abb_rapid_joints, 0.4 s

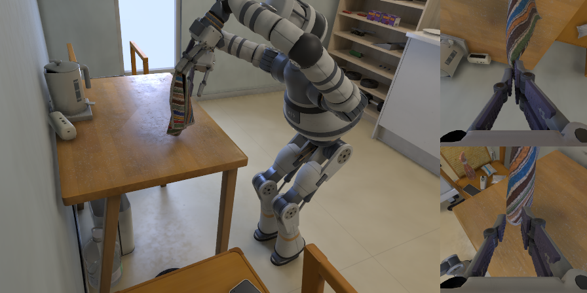R joints 133 57 99 121 94 57 17, 466 -86 911, 46 59 -67, 79 -62 0, 25. L joints 158 7 87 68 -85 -87 77, 545 -7 1030, 58 -4 -81, -19 97 -18, 2. Torso joints 324. Camera 873 902 1358, -40 -75 -53, -90 43 8
T_ROB_R: MoveAbsJ [132.8,56.9,99.0,121.0,94.3,57.0,17.2], vmax, fine, tool0;
T_ROB_R: g_MoveTo 25.1;
T_ROB_L: MoveAbsJ [158.4,6.5,86.8,68.5,-84.6,-86.8,76.6], vmax, fine, tool0;
T_ROB_L: g_MoveTo 2.3;
Set_torso [324.0];

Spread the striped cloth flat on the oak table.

T_ROB_R: MoveAbsJ [133.6,56.1,98.3,121.9,91.1,57.5,22.6], vmax, fine, tool0;
T_ROB_L: MoveAbsJ [157.6,6.0,88.1,66.1,-85.6,-87.4,84.7], vmax, fine, tool0;
T_ROB_L: g_MoveTo 0.0;
